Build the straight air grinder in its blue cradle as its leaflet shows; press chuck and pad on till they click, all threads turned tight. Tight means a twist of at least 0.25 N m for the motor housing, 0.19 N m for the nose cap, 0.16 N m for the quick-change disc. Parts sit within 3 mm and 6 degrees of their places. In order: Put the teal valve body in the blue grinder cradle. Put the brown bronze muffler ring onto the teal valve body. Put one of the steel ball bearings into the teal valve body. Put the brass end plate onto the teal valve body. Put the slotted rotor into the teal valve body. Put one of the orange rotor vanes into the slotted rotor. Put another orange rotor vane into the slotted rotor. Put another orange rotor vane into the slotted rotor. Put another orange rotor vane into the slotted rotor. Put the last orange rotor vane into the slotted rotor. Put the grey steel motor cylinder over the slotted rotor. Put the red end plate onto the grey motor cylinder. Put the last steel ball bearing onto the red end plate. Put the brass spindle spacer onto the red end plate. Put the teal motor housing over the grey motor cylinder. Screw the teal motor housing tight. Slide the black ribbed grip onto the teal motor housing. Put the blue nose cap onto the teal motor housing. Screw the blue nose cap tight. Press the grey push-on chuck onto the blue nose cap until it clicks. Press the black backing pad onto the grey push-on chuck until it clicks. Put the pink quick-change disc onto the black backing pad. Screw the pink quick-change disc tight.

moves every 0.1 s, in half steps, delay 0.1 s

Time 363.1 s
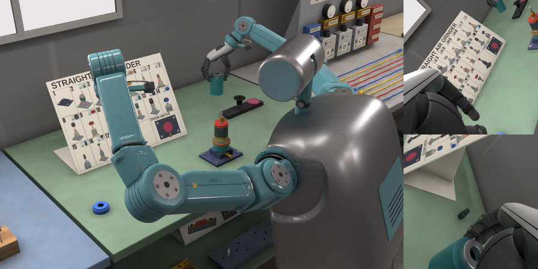C529 R512681692500600501401500486044t515517624i524575625m506575625e592659664 L448643520499600500519500402003t515466624i516440626m506456574e475640448

R501440377499438498500t501523495i498488498e491476498
R501440375499438498500t501522496m500489497
R501444375498438499500t501521496i498489498
R500446373498438499500
R500448373498438499500t502523495i499488498
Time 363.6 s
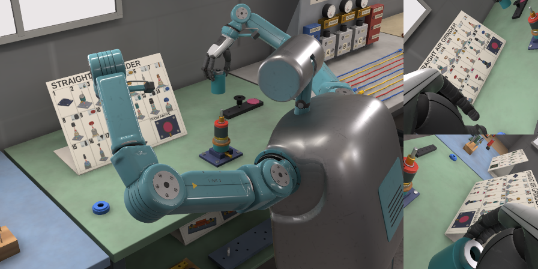C529 R513666660500600501423501436044t515516624i524575626m506575625e587655663 L448643521499600500519500402003t515466624i516440626m506456574e475640448

R500450371498436499500t502524495m500488497
R500454371499434498500t502525494i498487497e444476479
R499458369500434500500t502526494m500487496e434474474
R500464366499430498500e425476466
R500472366499424498500e419480457
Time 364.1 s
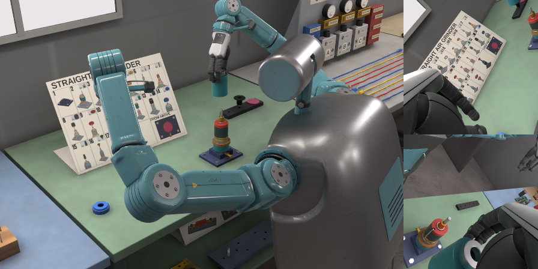C529 R513654626500600501473501404044t515516624i524575625m506575625e571649657 L448643520499600500519500402003t515466624i516440626m506456574e475640448

R499488384498426499500e427480457
R500510415498434499500e441488463
R500518452499452498500e464500475
R500512479e480502487
Re499500498
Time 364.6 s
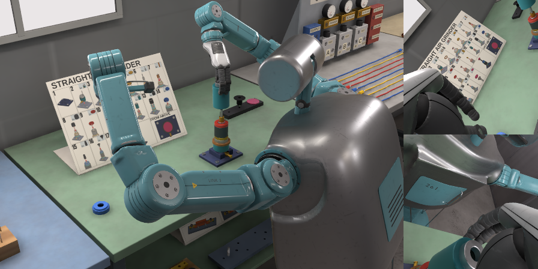C529 R513655607500600501521501402044t515516624i524575625m506575625e558646649 L448643520499600500519500402003t515466624i516440626m506456574e475640448

R500500500498500501500
hold
hold
hold
hold
R504506501501500502500
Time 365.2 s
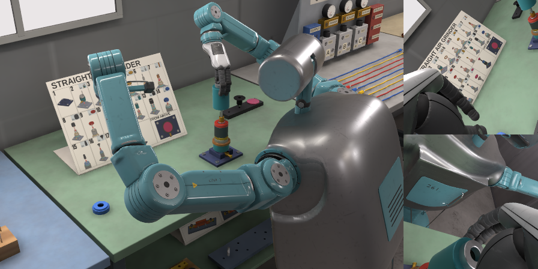C529 R513655607500600500521500402044t515516624i524575625m506575625e558646649 L448643520499600500519500402003t515466624i516440626m506456574e475640448

R507516502499500504500
R505528503499500504500
R502536501
R500540500
R500542500
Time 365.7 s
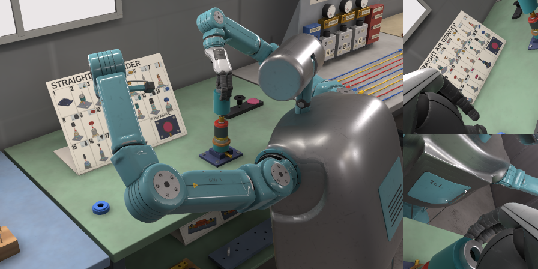C529 R514662607498600500521500402044t515516624i524575625m506575625e561652652 L448643520499600500519500402003t515466624i516440626m506456574e475640448

R501542502
R501544502
R500544500
R500544500
R502544499e513520509
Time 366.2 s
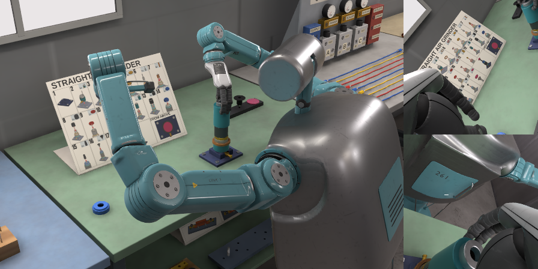C529 R514673608498600500521500402044t515516624i524575625m506575625e563659655 L448643520499600500519500402003t515466624i516440626m506456574e475640448

R502542499
R500540500
R500538500
R500524500
hold
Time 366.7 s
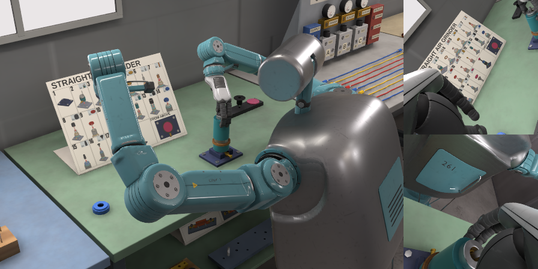C529 R514684607498600500521500402044t515516624i524575625m506575625e565664656 L448643520499600500519500402003t515466624i516440626m506456574e475640448

Rt502528493m500487496
Ri499487497
hold
R502502499500522500500
R502502499500564500500
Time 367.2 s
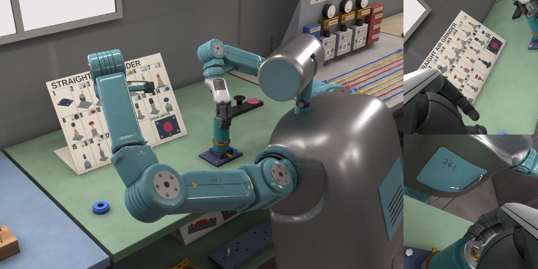C529 R514684607497600500516500401044t514516624i524574625m506575625e566664656 L448643520500600500519500402003t515466624i516440626m506456574e475640448

R500502500500596500500e577492534
R500502500500606500500
R500502500500608500500
R500502500498608501500t504527494i498487498
R500502500498608501500
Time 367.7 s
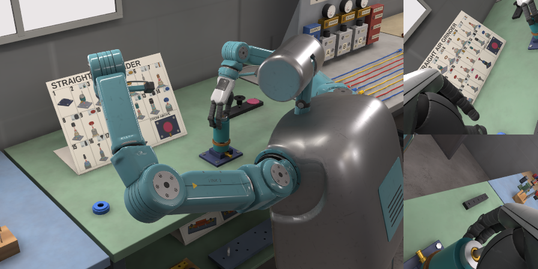C529 R513684607499600503432501427044t514516624i524575625m506575625e584660663 L448643520499600500519500402003t515466624i516440626m506456574e475640448

R500504500500606500500
R500504500500608500500e497460497
R502504499500608500500
R500504500500608500500
R501504502500608500500t504525495e425450466
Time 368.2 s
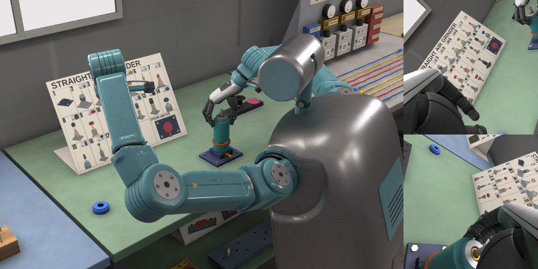C529 R513684608501600503401501514044t514516624i524575625m506576625e580650661 L448643520499600500519500402003t515466624i516440626m506456574e475640448

R500504500500608500500e420436455
R502504499500608500500e428410440
R502504499501608498500e442388423
R502504501501608498500e456378407
R502504501502610499500e462394401
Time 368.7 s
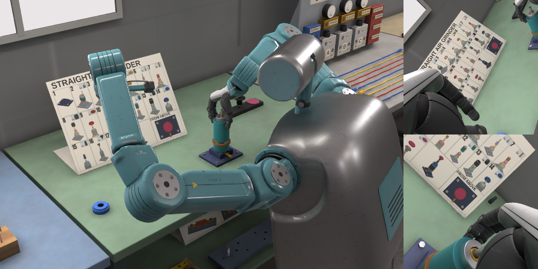C529 R513684608503600501454501589044t516516624i524575625m506575625e565627644 L448643520499600500519500402003t515466624i516440626m506456574e475640448

R502504501502610499500e463420402
R501504502500610500500t502526494e460458422
R501504502500608500500
R502504501500606500500e466494454
R502504501502602499500e474490455
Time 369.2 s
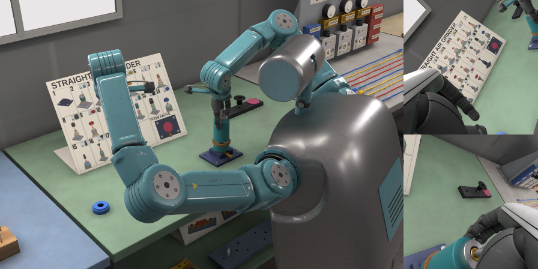C529 R513684608502600498547500588044t516516624i524575625m506575625e556616627 L448643520499600500519500402003t515466624i516440626m506456574e475640448

R502502499502586499500e485482455
R500502500500548500500
R500502500500516500500
hold
hold
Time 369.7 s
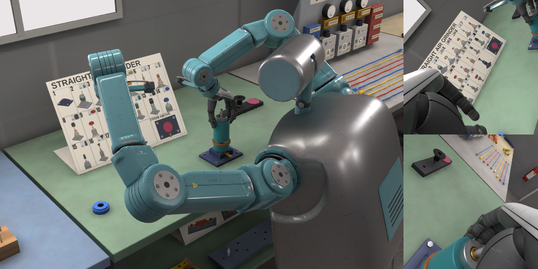C529 R513684608502600498577500563044t516516624i524575625m506575625e554614621 L448643520499600500519500402003t515466624i516440626m506456574e475640448

Rt501523495i498489498m500489497
Rt500510499i499495499m500495499
R499502498502496501500t500499500i500501500m500501500
R501502496503484503500t500499500e507490494
R501502496501448504500t500499500i500502500m500502500
R499500498501414502500t500498500i500502500m500502500
R500500500500398500500t500496500i500504500m500504500
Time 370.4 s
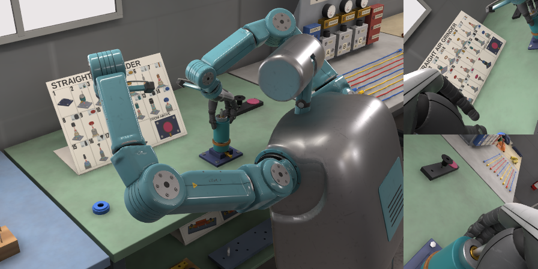C529 R513684608500600500559500581049t516513624i524578625m506577625e557611622 L448643520499600500519500402003t515466624i516440626m506456574e475640448

R500500500500394500500i500505500m500505500e539502547
R500498500500394500500t499498500
R500498500500394500500t499500500i500502500
R500500500500394500500e556538584
R500502500498394501500t500501500
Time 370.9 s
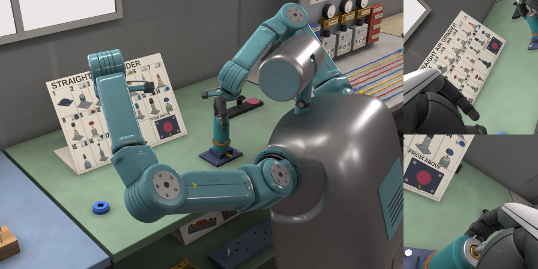C529 R513684607501600500467500595057t515510624i524583625m506582625e569615638 L448643520500600500519500402003t515466624i516440626m506456574e475640448

R501502502498394501500i500499500
R500500500500394500500
R500498500500394500500e579562564
R500500500498396501500
R500500500498398501500
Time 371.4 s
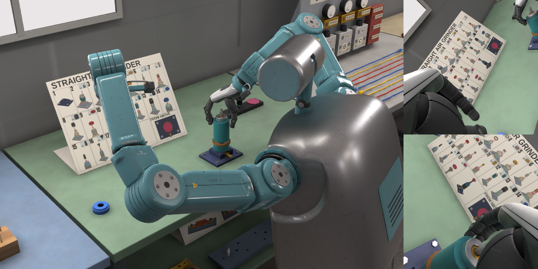C529 R513684607501600501404501527056t515511624i524582625m506582625e588631656 L448643520499600500519500402003t515466624i516440626m506456574e475640448

R499500502498402501500
R498500501498404501500
R498500501498404501500
R499500502500400500500
R499502502500396500500
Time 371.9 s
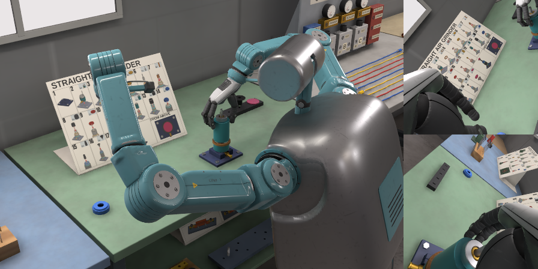C529 R513684608501600500418500443056t515511624i524582625m506582625e591645662 L448643520499600500519500402003t515466624i516440626m506456574e475640448

R500502500500394500500
R499500498500392500500
R499500498500392500500
R498500501500392500500e407512467
R498502501502394499500e413494459
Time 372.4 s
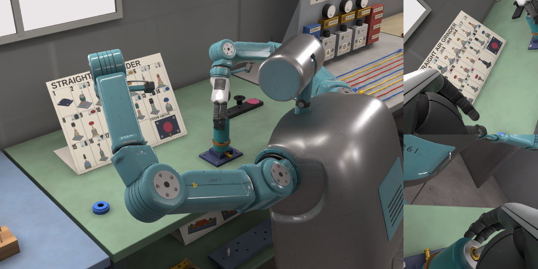C529 R513684608500600499500499400056t515511624i524582625m506582625e571652658 L448643520499600500519500402003t515466624i516440626m506456574e475640448

R500502500502394501500
R500500500502392501500e420492448
R500500500504392501500e430476446
R499500498504392501500e449430440
R500500500504392501500e465394431
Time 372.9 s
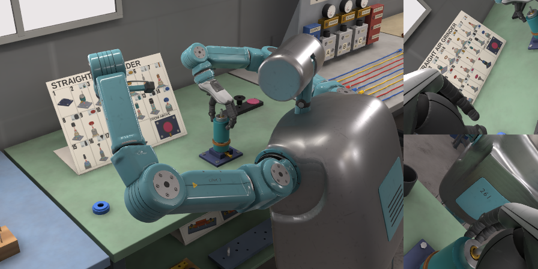C529 R513684607500600498582499443056t515511624i524582625m506582625e552646645 L448643521499600500519500402003t515466624i516440626m506456574e475640448

R501498502504394501500e481388427 Le500500500
R501500502502394499500e486412431
R501500502500420500500e493446454
R501500502500462500500
hold
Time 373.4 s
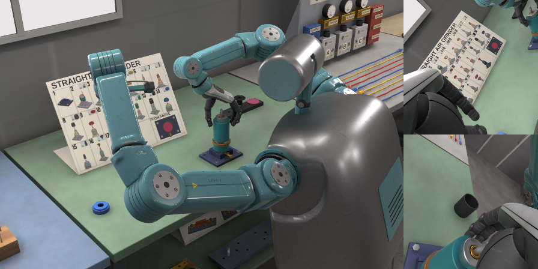C529 R513684607501600499597499522056t515511624i524582625m506582625e550627632 L448643520499600500519500402003t515466624i516440626m506456574e475640448

hold
hold
Rt500503500i500497500m500497501
R500502500t500509500i500491500m500492501
R500502500500506500500t500504500i500498500m500499500
R500500500500520500500t501514498i499494499m500494498
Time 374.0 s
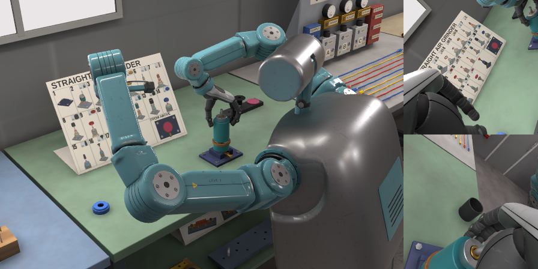C529 R513684608500600500597500523048t515515625i524577626m506578626e550628632 L448643520499600500519500402003t515466624i516440626m506456574e475640448

R500500500500554500500t502526494i498488498m500490497e509500510
R502502499500586500500t503534491i498483497m500485496
R502500499500604500500e532498532
R502500499500608500500t504535490i498481496m500484496
R501500498500608500500e553520560
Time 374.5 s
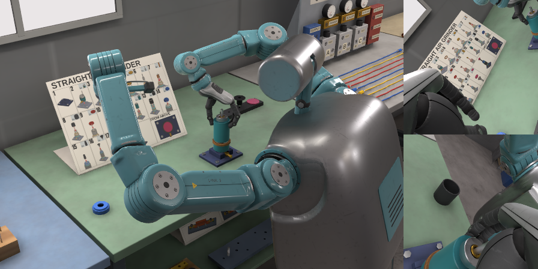C529 R513684608500600500592500460044t514517624i524576625m506576624e555628638 L448643520499600500519500402003t515466624i516440626m506456574e475640448

R502500499498606501500t505534490i498483496m500486496e560550578
R500500500498606501500t505532491i498484497m499487496e570560582
R502500499498608501500t504530492i499485497m499488497
R501500498498608501500t504529493i499486497m500489497
R501500498498608501500t504527493
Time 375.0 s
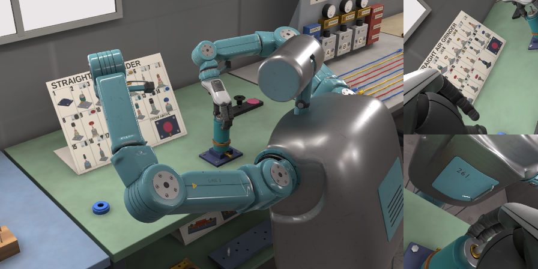C529 R513684608499600501520501402044t514517624i524576625m506575625e574636654 L448643521499600500519500402003t515466624i516440626m506456574e475640448

R501500498498608501500t504526494i498487498m500490498
R499500498498606501500e588466508
R499500498499604502500t504525495i498488498
R501500498499602502500e565430473
R501500498497590503500t504524495
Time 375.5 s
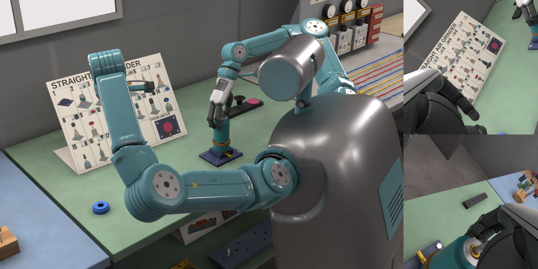C529 R513684608500600502431501427044t515517624i524576625m506576625e594626655 L448643520499600500519500402003t515466624i516440626m506456574e475640448

R501500496499576502500e527414442
R501502496500570500500t504525494e511430447
R501502498500570500500t504527494i499487498m500490497e498460465
R499502498500572500500e487478479
R500502500500576500500t504528493i499485497m500489497e472486483
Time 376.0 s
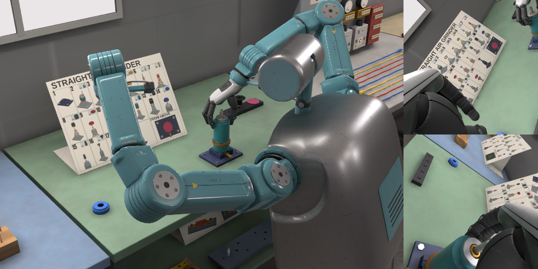C529 R513684607500600501401500488044t515517624i524577625m506576625e597612645 L448643520499600500519500402003t515466624i516440626m506456574e475640448

R499502498500586500500e450494487
R499502498500598500500e426502488
R498502501501606502500e404510484
R498502501502608501500e391524482
R499502498502606499500e390528474
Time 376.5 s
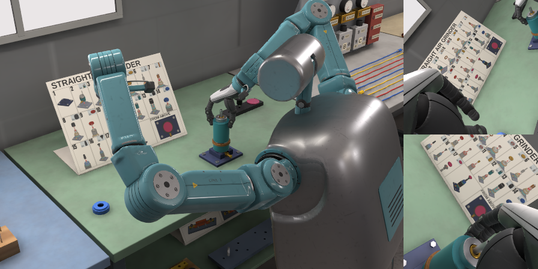C529 R513684608500600501425499566044t515517624i525576625m506576625e577614641 L448643520499600500519500402003t515466624i516440626m506456574e475640448

R499502498500606500500
R499502498500606500500
R500502500502608499500t505527494i498486497e439486433
R498502501500608500500
R498500501500606500500
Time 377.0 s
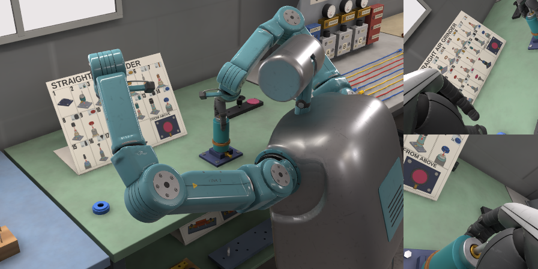C529 R513685608500600501511499599044t515517624i524576625m506576625e559614628 L448643520499600500519500402003t515466624i516440626m506456574e475640448

R498502501500604500500e461510468
R500502500501598498500e475488449
R500502500500570500500e489476447
R498500501501532502500
R499500502500508500500
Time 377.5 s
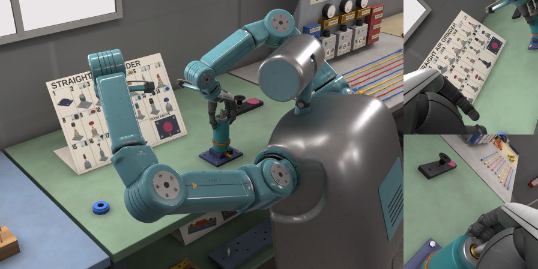C529 R513685607500600500577500563044t516517625i524577625m506576625e554612618 L448643520499600500519500402003t515466624i516440626m506456574e475640448

hold
hold
hold
R500500500t501514498i499493499m500495499
R500498500t499500500i500500501m500499500
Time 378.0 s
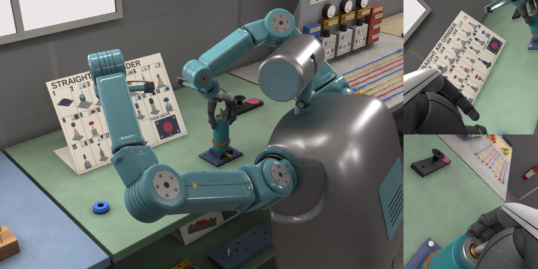C529 R513685608501600500578500563045t516517625i524577625m506576625e554612618 L448643520499600500519500402003t515466624i516440626m506456574e475640448

R500498500501494502500t500499500i500501500m500501500
R500496500501482502500t500499500i500501500m500502500
R500496500500448500500t500499500i500502500m500502500
R500498500500414500500t500498500i500503500m500503500
R502500499500398500500t500495500i500505500m500505500e534496538
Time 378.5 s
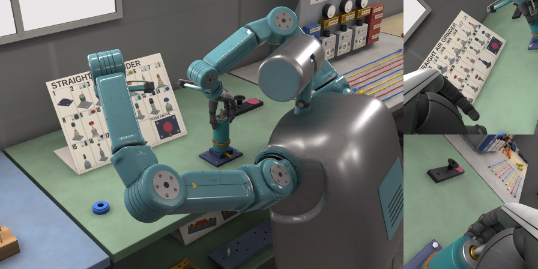C529 R513684608500600500552500586051t516514625i524580626m506579625e557610620 L448643520500600500519500402003t515466624i516440626m506456574e475640448

R502500499500394500500t500496500i500503500e538512564
R500502500500394500500t499498500i500501500m500502500e538524574
R498500501500394500500
R500500500500394500500t500501500
R500500500500394500500t500501500e563550586
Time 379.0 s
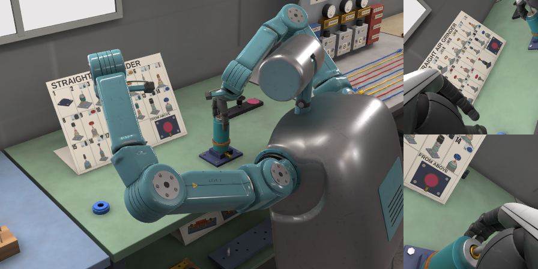C529 R513684608500600500459500591057t515511625i524583626m506583625e569615637 L448643520500600500519500402003t515466624i516440626m506456574e475640448

R502502499500394500500
R500500500500394500500
R500500500500394500500e582562566
R500500500500394500500m501500500
R500500500500396500500
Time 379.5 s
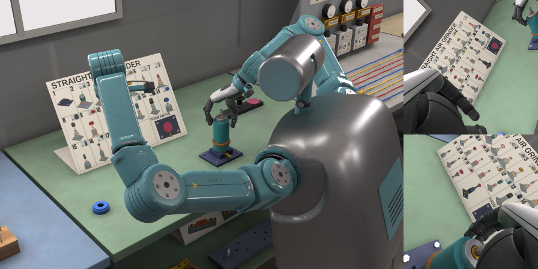C529 R513684607500600501402500518057t515511625i524583626m506582625e588631656 L448643520499600500519500402003t515466624i516440626m506456574e475640448

R499500502498398499500
R499500502498400499500
R498500501498402501500e494554516
R498500501500400500500
R498500501500396500500
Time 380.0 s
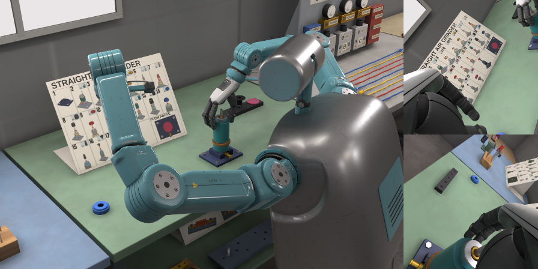C529 R513684608500600501425501434057t515511625i524582626m507582625e590646662 L448643520499600500519500402003t515466624i516440626m506456574e475640448

R498500501500394500500
R500500500500392500500
R499500498502392499500e409518475
R499502498502392499500
R500502500502392499500e410494458
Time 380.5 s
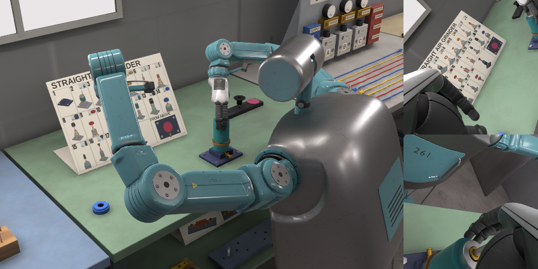C529 R513684607499600500512500401056t515511625i524582626m507582625e570653658 L448643520499600500519500402003t515466624i516440626m506456574e475640448

R500502500502392499500
R500500500504394499500e420488446
R498500501504394499500e431470443
R498500501504392501500e451426439
R500500500504392501500e471388431
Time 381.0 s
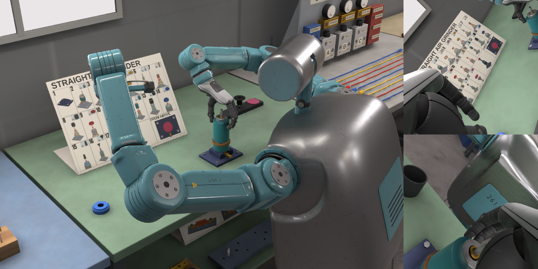C529 R513684607500600499588500453056t515511625i524582626m507582625e552645644 L448643521499600500519500402003t515466624i516440626m506456574e475640448

R501500502504392501500e482390426
R501498502502394499500e491412434
R501500502502424499500
R500498500502466499500e499480482
R500500500500492500500
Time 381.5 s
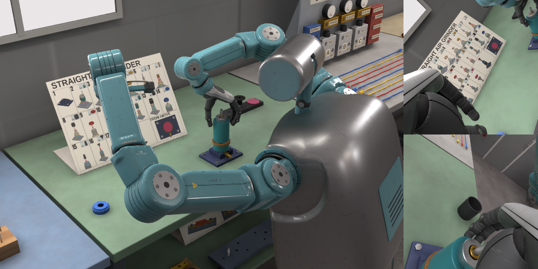C529 R513684608500600501597500524056t515511625i524582626m507582625e549628631 L448643520499600500519500402003t515466624i516440626m506456574e475640448

hold
hold
Rt500503500i500496500m500496500
R500502500t500509500i500491500m500491500
R500504500500508500500t500504500i499499500m500498500
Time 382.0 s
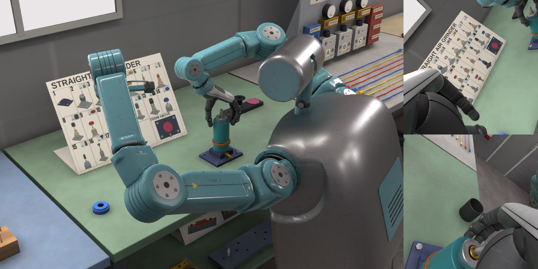C529 R513684608500600500597500524050t515514625i524578626m507578625e550627631 L448643520499600500519500402003t515466624i516440626m506456574e475640448

R500502500500522500500t501514498i499494499m499494499
R500502500500554500500t502527494i498488498m499489497e510502512
R501500502500586500500t503534490i499483496m499484495
R501500502500602500500e530502533
R502500501498608501500t504535489i498481496m500482495
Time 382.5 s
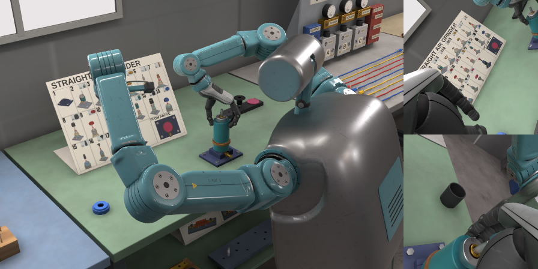C529 R513685608500600501595500470044t514518624i524577625m506576625e553628636 L448643520499600500519500402003t515466624i516440626m506456574e475640448

R502500499498608501500e549522561
R502500499498608501500t505534490m500483495e560546576
R502500499498606499500t505531491i498484497m500485496e569556578
R502500499498608499500t505529492i499485497m500486496e578540567
R502500499498608499500t504527494i499487498m500487497
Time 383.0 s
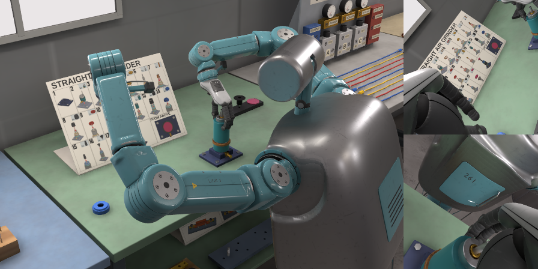C529 R513685608500600500530500405044t514517624i524576625m507576625e569637652 L448643521500600500519500402003t515466624i516440626m506456574e475641448

R504500499498608501500t504525494m499488497
R504500499498606501500t504524495i498488498m499489497e595474520
R502500499498606501500t504523495i498489498
R501500498498608501500i498488498
R501500498498604501500t504524495e568434476
